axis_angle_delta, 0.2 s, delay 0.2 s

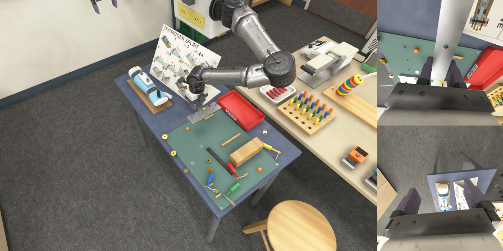R 380 -360 340, 0 0 -100, -100 -1 0, 94. L 325 326 112, 0 0 -100, -100 7 0, 32. Base. Camera 817 871 927, -38 -46 -80, -77 64 -1

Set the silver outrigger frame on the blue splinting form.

right position: 0.0 0.0 0.0; rotation: 0.83 -0.56 0.01 0.1
left position: 3.0 -8.5 3.1; rotation: -0.63 -0.17 -0.75 0.3; gripper: 0.0
base: 0.0 0.0 0.0
